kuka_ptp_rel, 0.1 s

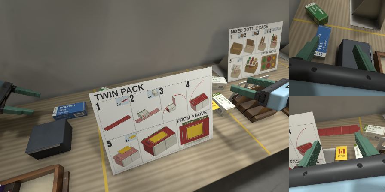R joints 22 56 12 128 -112 51 0, 504 -334 236, 82 44 -37, 48 -88 0, 79. L joints 46 64 -10 85 -63 86 -71, 486 411 162, 22 -80 -57, -97 -26 0, 78. Torso joints 452. Base. Head 0 46. Camera 167 0 528, 70 0 -72, 0 -100 0

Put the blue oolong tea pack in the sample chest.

R: PTP_REL {A1 -0.04, A2 0.00, A3 0.06, A4 0.07, A5 -0.02, A6 0.02, A7 0.04}
L: PTP_REL {A1 1.87, A2 -1.97, A3 -1.68, A4 -3.00, A5 -1.56, A6 0.39, A7 -1.67}
